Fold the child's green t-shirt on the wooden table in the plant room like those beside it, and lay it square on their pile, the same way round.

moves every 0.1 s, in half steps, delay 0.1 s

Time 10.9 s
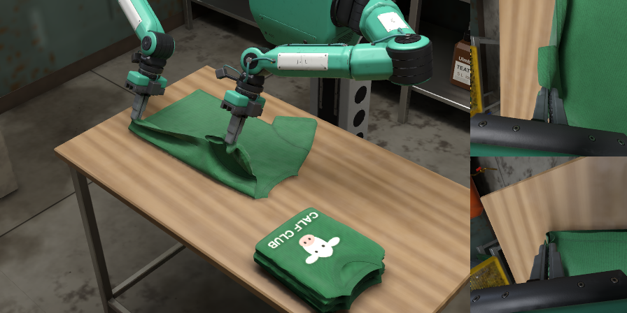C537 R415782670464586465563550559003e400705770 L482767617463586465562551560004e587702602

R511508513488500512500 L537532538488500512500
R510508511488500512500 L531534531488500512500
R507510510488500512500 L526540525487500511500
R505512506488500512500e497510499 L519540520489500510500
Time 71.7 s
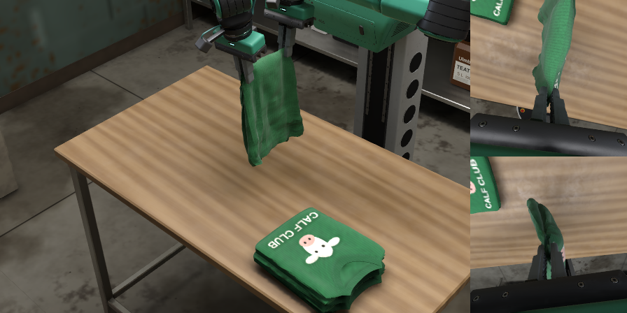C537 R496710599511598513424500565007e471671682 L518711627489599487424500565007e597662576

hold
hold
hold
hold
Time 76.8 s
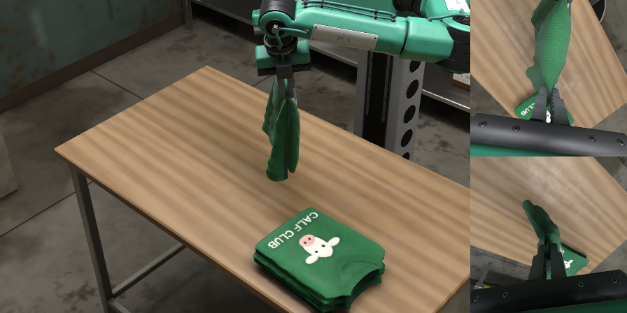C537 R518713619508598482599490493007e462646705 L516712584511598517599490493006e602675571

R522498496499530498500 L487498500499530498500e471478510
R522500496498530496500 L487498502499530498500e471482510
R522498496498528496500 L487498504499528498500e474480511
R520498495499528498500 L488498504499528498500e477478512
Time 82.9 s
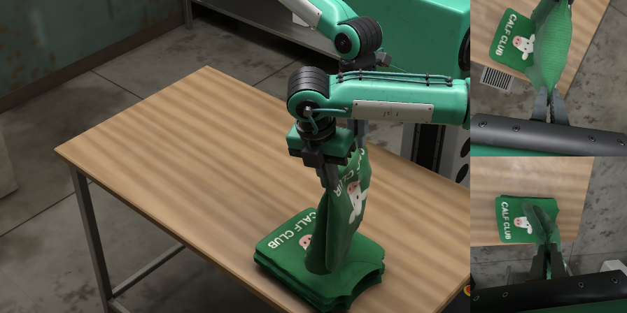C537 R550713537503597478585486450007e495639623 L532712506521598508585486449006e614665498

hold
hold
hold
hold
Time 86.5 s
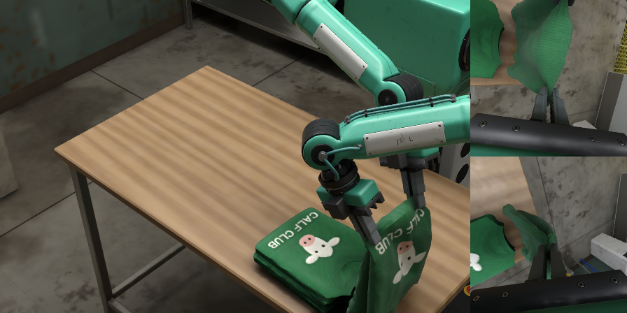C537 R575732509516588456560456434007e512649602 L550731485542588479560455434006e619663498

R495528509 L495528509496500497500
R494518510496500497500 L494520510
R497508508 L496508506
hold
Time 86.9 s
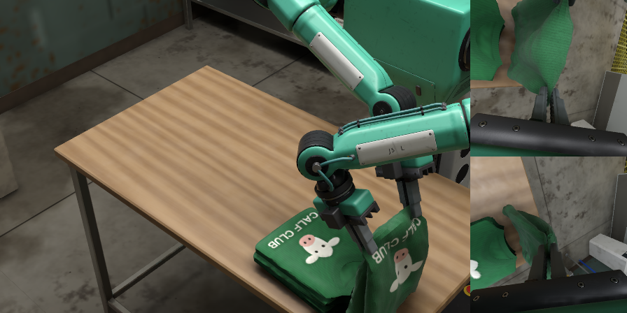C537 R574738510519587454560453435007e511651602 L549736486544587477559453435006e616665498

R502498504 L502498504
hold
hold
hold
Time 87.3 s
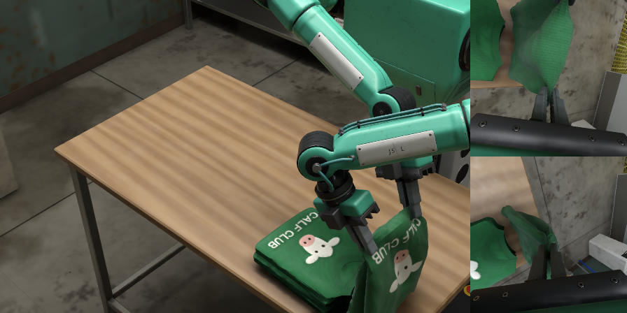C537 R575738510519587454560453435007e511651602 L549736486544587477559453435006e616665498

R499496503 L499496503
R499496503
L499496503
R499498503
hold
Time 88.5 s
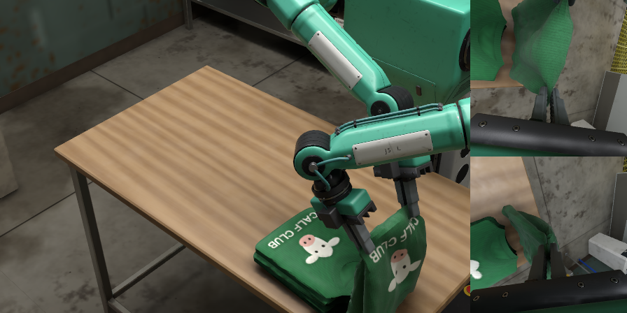C537 R573738511519586453559452435007e510650603 L548736487544586477559452435006e614665498

R471500532496500496500 L471500532496500496500
R471500537496500496500 L469498536496500496500e451500518
R468500538496500496500 L467500541496500496500e448498521
R466500539493500495500 L465500542493500495500
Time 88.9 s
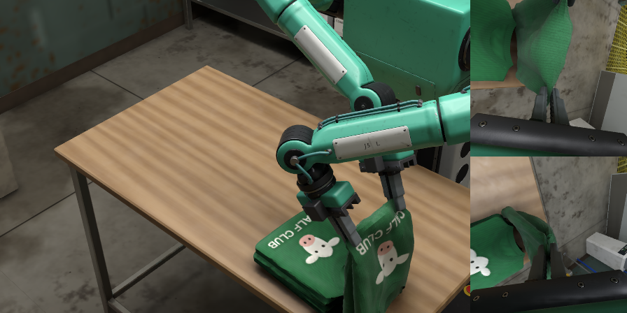C537 R568738517522584451557448437007e504648608 L542737493547584474558448437006e606665501

R466500539493500495500 L465500542493500495500
R465500542496500496500 L465500542496500496500
R465500542496500496500e469490536 L465502542496500496500
R464502540495500494500 L464502540494500496500
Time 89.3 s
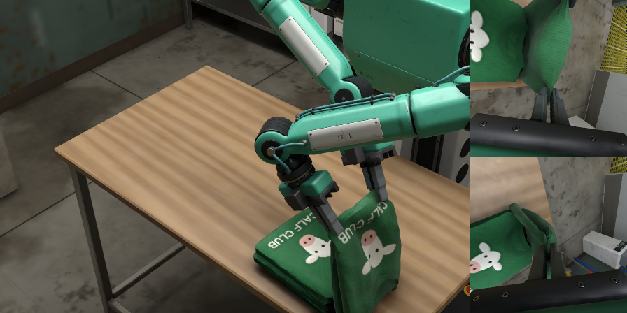C537 R560739525524581447556444439007e497645616 L534737502550581471556444439006e596666505

R466504539495500494500 L465504542493502495500e444506532
R468506538496500496500 L466504539495500494500e446510531
R472506534494500496500 L469506536495500494500e451510531
R475508530494502496500 L475508530496500496500e456500533
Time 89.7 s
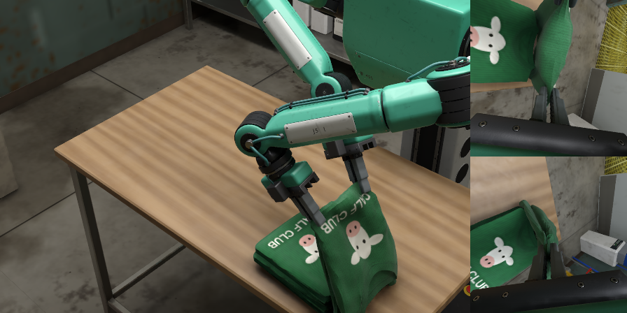C537 R552740534528578444554439441007e489643625 L526739510554578467553439441006e583667512

R479510526496500496500 L479510526496500496500e459496534
R484508521496500496500 L484506521496500497500e468494529
R493504512 L491504513
hold
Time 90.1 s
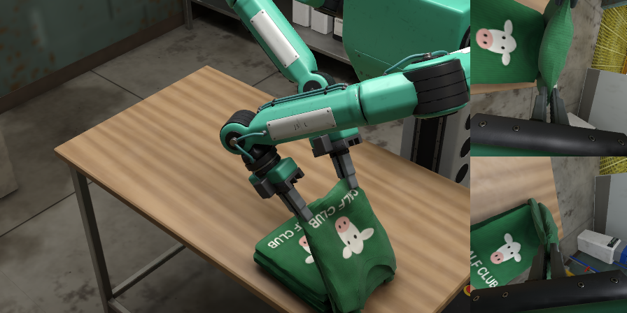C537 R548742538530575441552436443007e482648630 L522741515556575465551436443006e577666518

R503498501
hold
hold
hold
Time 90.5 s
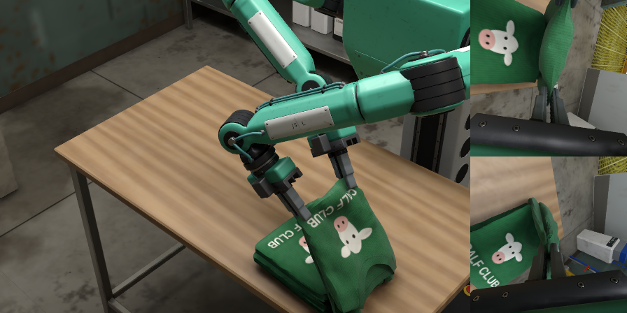C537 R548742538530575441552436443007e482648630 L522741515555576465552436443006e577666518

hold
R503500501
hold
hold
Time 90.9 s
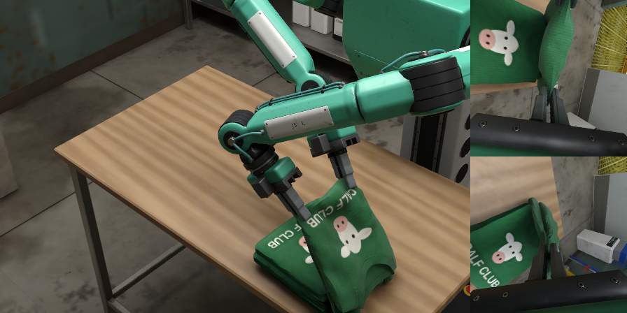C537 R548742538530575441552436443007e482648630 L521741515555576465552436443006e577666518

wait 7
R497500508498500496500 L497498508497500499500
R492502515496500497500 L492500515496500497500
R483506524496500496500 L483506524496500496500
R477510529495500494500e461532533 L477510529495500494500
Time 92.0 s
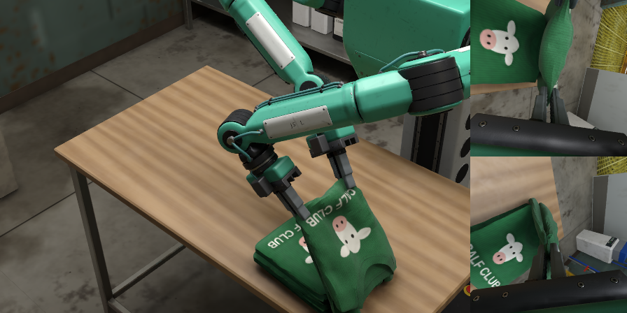C537 R547742539531575441551435444007e480650631 L521741516556575464551435444006e575666519

R472516534493500495500e455542540 L472518534493500495500
R470524539494500496500 L469524537493500495500
R469532540495502494500 L469532540493500495500
R468538538494500492500 L469536540493502495500
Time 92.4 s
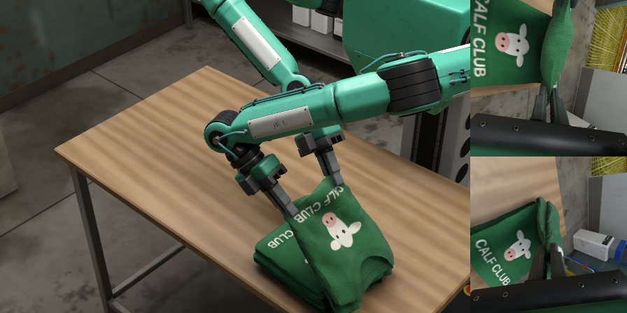C537 R540747547533571438549430447007e468662642 L514746524559570461548430447006e565673528

R469542536492500493500 L469542537493502495500e451544549
R472544534493500495500 L473544531493500495500e455546549
R477548529493500495500 L477548529493500495500e459554547
R481550525493500495500 L481550525493500495500e462558545
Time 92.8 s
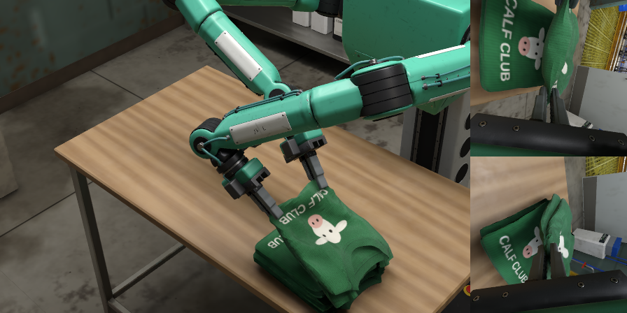C537 R534754553536566434545426450007e460675651 L508754530562566457545426450006e558679535

R484550521493500495500 L484550521495500494500e465558546
R485548519495500494500e485576541 L487548518495500494500
R489546514496500496500 L489546514496500496500
R492540511496500496500 L494542510496500497500
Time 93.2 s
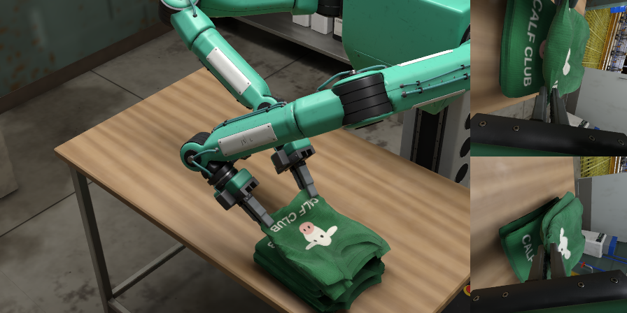C537 R530766558539561431542422454007e455695662 L503766536565561455541421454006e550693545

R496530506e500552518 L496532506497502499500
R500524504 L500524504497502499500
R502514504 L502512504
hold
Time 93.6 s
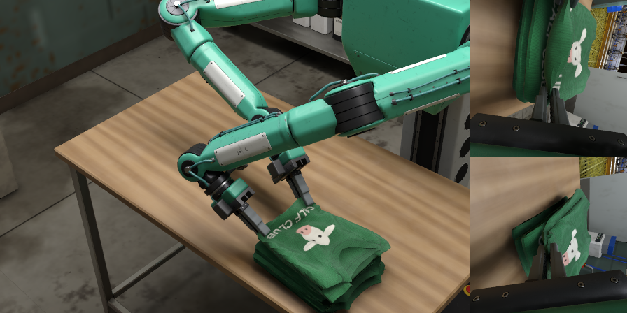C537 R529773560540560431541420455007e455703666 L502772537566559453540420455006e548698549

hold
R504498498
hold
hold
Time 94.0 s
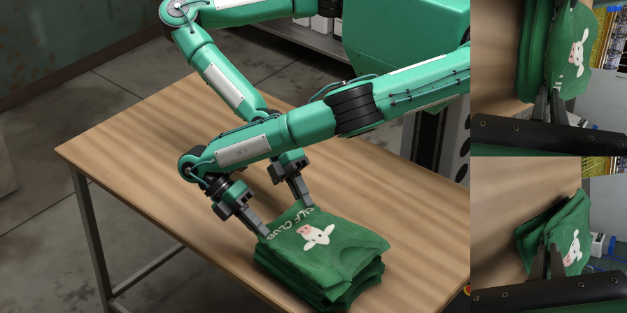C537 R529773560540559430541420456007e455703666 L502773537566559453540420455006e549698549

L505498497
R505498497 L507498496
hold
hold
hold
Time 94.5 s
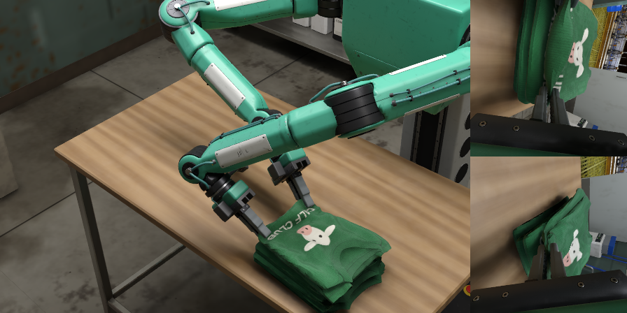C537 R529773559540559430541420455007e455703665 L502773536566559453540420455006e549698548

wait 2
R504498498500500500519 L505498497500498500520
R505496497
L504498498500500500500
R503498501 L501498502
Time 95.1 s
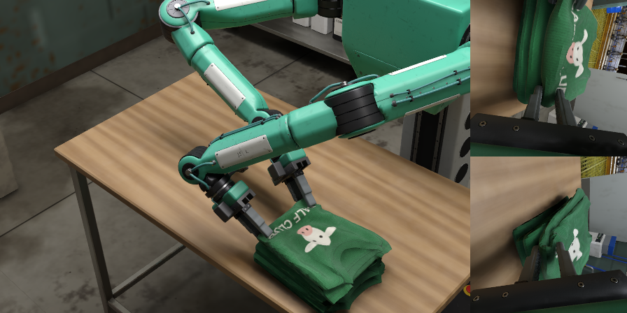C537 R529773559540559430541420455026e455703665 L503773536566559454541420456026e549698548

R495500509 L497498508501500502500
R489500514502500504500 L492498515502500504500
R483500520504500504500 L486498521504500504500
R480498523507500505500 L480498523507500505500
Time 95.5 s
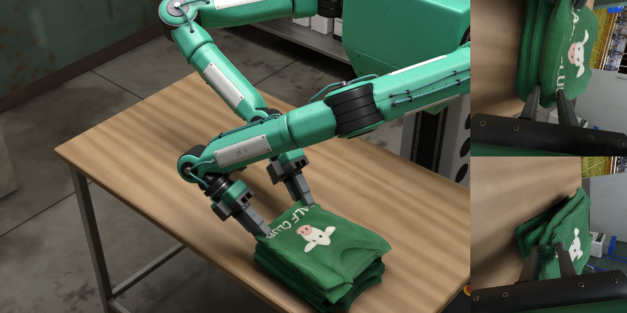C537 R527773561540561431542421455026e455700667 L501773538565560454541421455026e548699550

R478496529509500509500e498446505 L478496527509500509500e495512516
R477490529510500511500e501434502 L475492530510500511500e491500522
R476482528512500512500e504420496 L477484529512500512500e493488517
R476476528515500513500 L477474529512500512500
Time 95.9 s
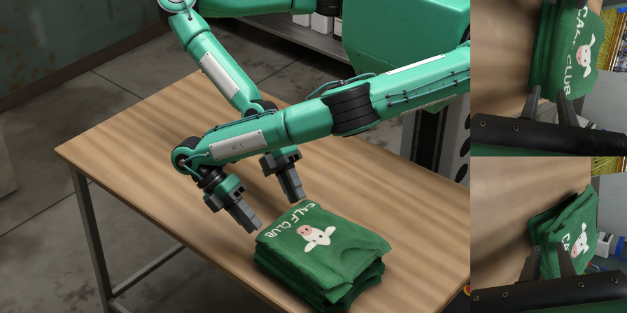C537 R523772566536566434545426451026e454692668 L496772543562566458545426451026e547699552

R482464522512500512500e510418497 L482462522512500512500
R488462517512500510500e510438502 L490462516512500510500
R496474511507500505500e507464501 L496472506508500507500
Re504484496
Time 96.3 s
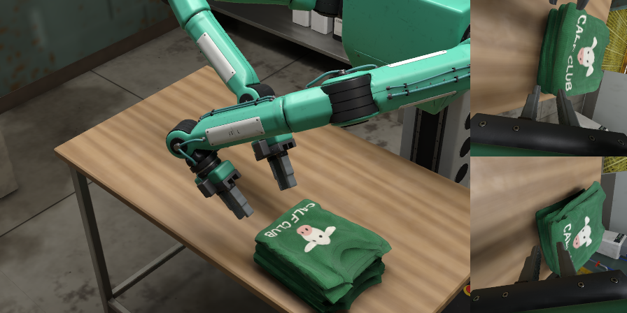C537 R518766571531574440551434444026e456677669 L492766548556574464551434444026e547693551

hold
L503498501
R504496500501500502540 L503494501500500500540
R505484502502500504540e502490499 L504480500502500504540
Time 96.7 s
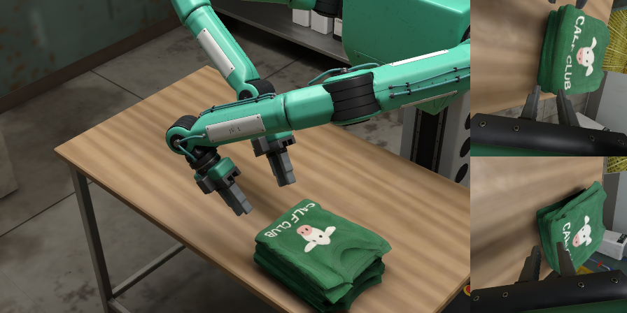C537 R517765571530575441551435444026e456675669 L491765548556575465551436443026e548692551

R506470504504500504540e504486503 L506462499504500504540
R506456508507500505540e504480512 L507446496508500507540
R508448512508500507538e507472510 L507438496509500509540
R511442513509500509500e509458509 L511430495512500510523
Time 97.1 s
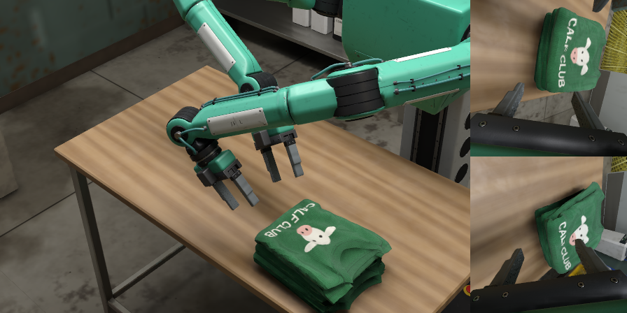C537 R518760572528578444553438442094e457673671 L491758548553578467553439441087e550687547

R512438512512500510500e517444498 L514426493512500512500
R515436513512500512500e521438496 L520424486512500512500
R517434512512500512500e521436498 L523424484514500511500
R519436515512500512500e525440497 L527426482515498513500
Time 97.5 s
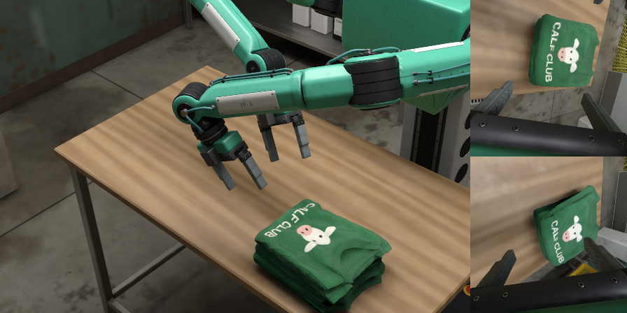C537 R519747575522584450557447437110e460662672 L494744546546584474557448436110e557675538

R521436516512500512500e527442496 L530426480515498513500
R524438517512500512500e526448494 L535432476513500513500
R526442516512500512500e527450491 L536438473513500513500
R528446515512500510500e527454491 L539446472514500511500
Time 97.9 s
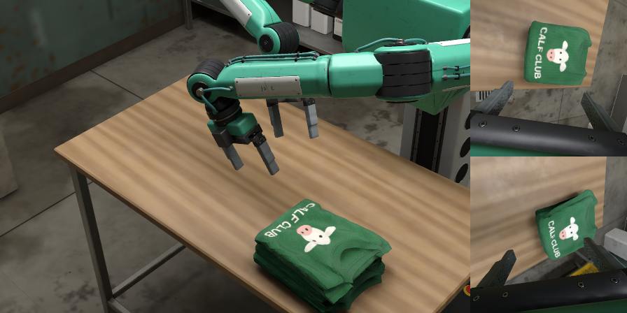C537 R524733578514590458561459432110e467646671 L500727541537591484562463431110e571663525

R527452514512500510500e526460489 L539452472513500509500
R524458513511500508500e525464488 L539458472512500510500
R526464512511498508500 L537464475510500511500
R523470511508500507500 L534472479508500507500
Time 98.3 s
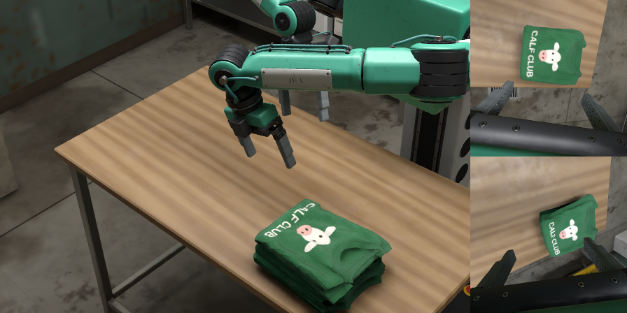C537 R528724581508593465564468430110e472639670 L507719536531595491564473429110e580659518

R520476508505500506500 L527478482507500505500
R510486506504500503500 L515486490
hold
hold
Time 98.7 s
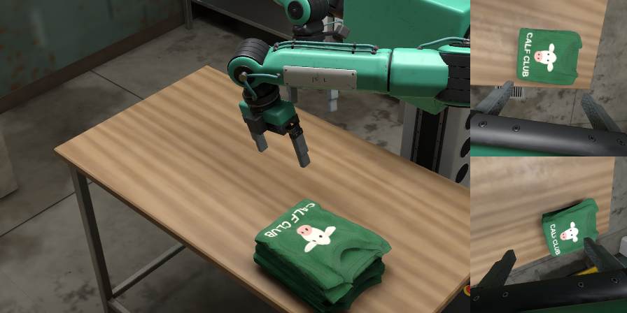C537 R532719583504595469565474429110e475635668 L512714532526596496565479427110e588658512

R501498502 L501500502
hold
L504498500
hold
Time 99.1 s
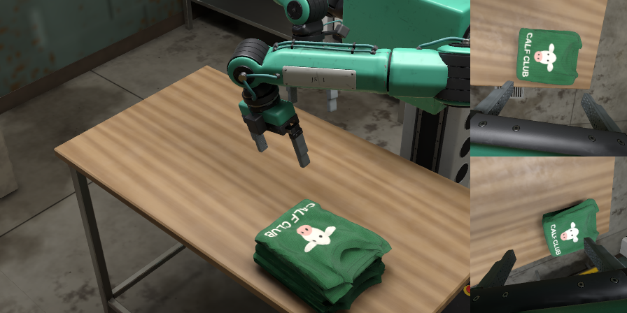C537 R531719583504595469565474429110e475635668 L512714532527596496565479427110e588658512

hold
hold
hold
hold
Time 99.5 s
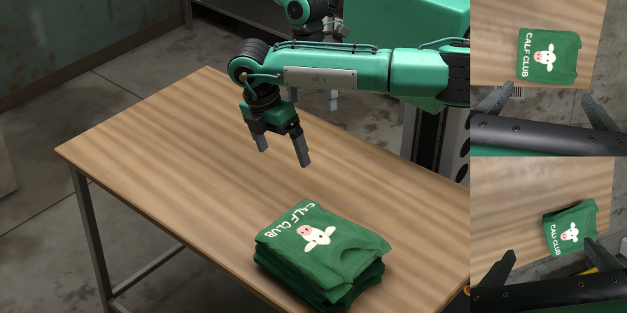C537 R531719583504595469565474429110e475635668 L512714532527596496565479427110e588658512

hold
hold
hold
hold
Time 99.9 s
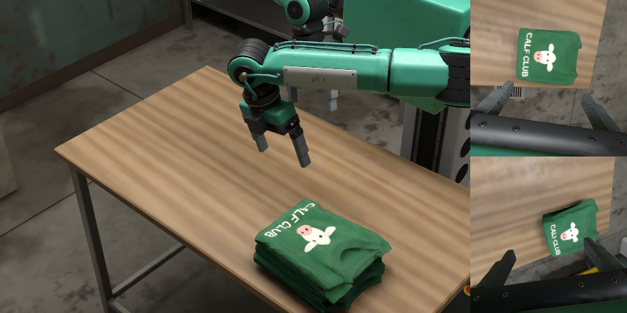C537 R531719583504595469565474429110e475635668 L512714532527596496565479427110e588658512

done
